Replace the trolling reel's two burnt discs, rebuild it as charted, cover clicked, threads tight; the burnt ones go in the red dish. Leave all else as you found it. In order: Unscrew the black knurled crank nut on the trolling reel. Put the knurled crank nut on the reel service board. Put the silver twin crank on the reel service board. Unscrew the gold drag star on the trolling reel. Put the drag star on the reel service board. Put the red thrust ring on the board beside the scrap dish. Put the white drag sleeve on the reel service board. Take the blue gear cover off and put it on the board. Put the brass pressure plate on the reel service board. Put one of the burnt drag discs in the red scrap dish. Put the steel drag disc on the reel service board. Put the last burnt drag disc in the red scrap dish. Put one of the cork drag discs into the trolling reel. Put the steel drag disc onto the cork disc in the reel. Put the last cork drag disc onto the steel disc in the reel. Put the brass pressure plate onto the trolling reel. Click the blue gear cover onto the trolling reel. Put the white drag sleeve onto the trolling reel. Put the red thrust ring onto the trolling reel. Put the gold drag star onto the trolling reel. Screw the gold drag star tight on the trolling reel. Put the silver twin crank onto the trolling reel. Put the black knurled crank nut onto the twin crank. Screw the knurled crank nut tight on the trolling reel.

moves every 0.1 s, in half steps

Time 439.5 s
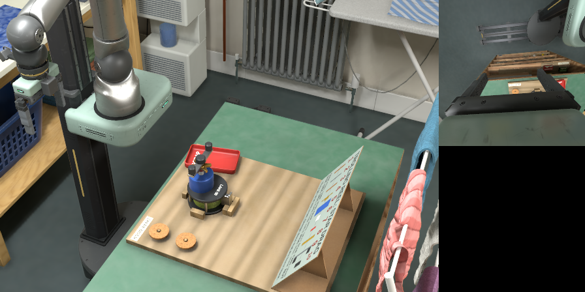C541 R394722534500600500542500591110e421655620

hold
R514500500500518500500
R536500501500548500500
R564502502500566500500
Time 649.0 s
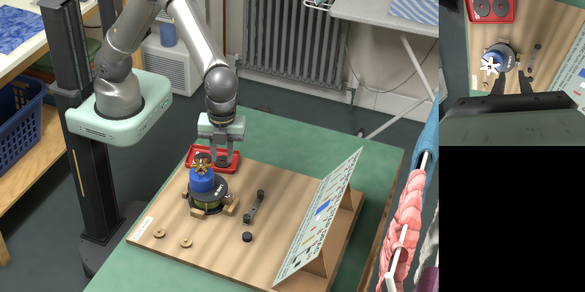C541 R502755529500600500599500485028e462670606

R578566476500520500500
R569576479500518500500
R557582481498518500500
R542584485498518498500
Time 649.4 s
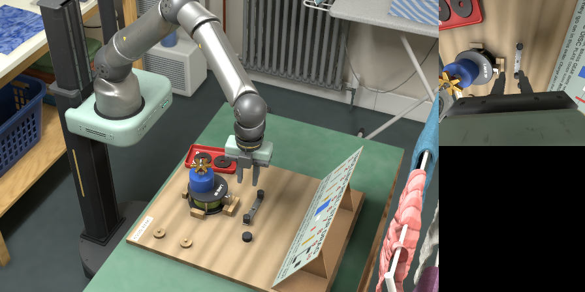C541 R518771524499600500595501470028e476683599

R525570491500518498500
R511550495500518500500
R504526499498512500500
hold
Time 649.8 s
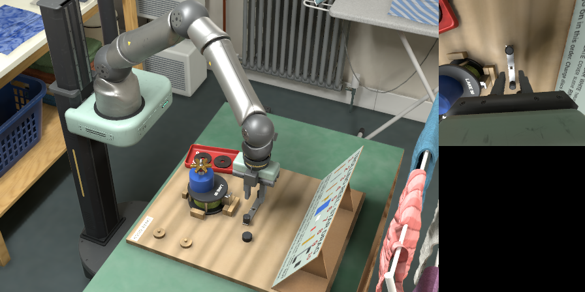C541 R522783523500600500591500459028e480690596

hold
hold
hold
R498518502
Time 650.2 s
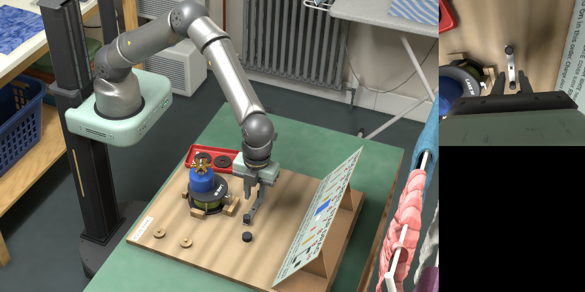C541 R521783523500600499591500459028e480690596

R498538502
R498546500
R500544500
R500530500
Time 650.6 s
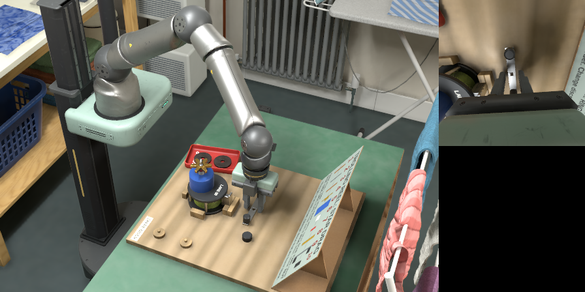C541 R521793523500600500591500459028e482693595

R500514500
hold
hold
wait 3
R500500500500500500486
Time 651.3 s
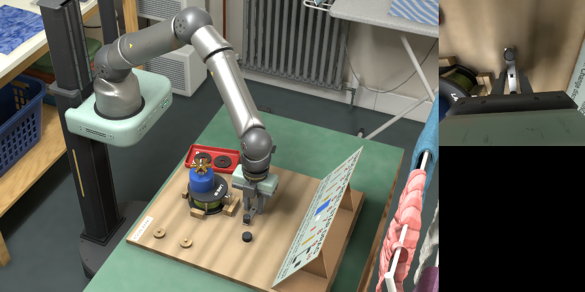C541 R521793523500600499591500459028e483694594

hold
hold
hold
R500486500
R498464500
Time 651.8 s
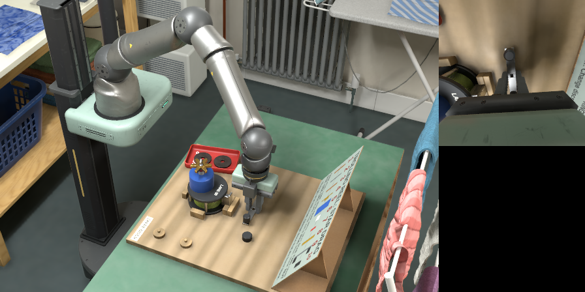C541 R521792523500600500591500459017e482693595

R490436503500502498500
R479412507
R464404511
R449408518
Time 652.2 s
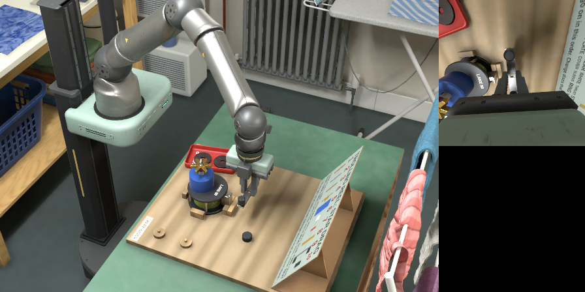C541 R517775525501600499591499458017e476683599

R435416522502502502500
R426426525
R418438526
R412448529500502500500
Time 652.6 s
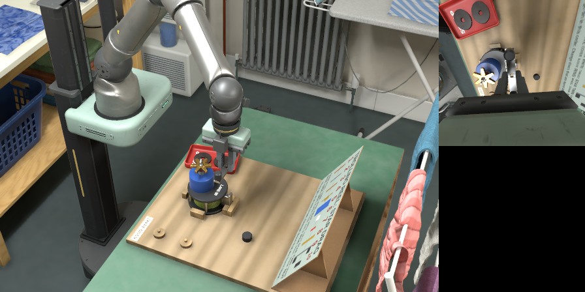C541 R500759530500600500590500457017e463670607

R420464526
R441486521
R466498512
R485500504
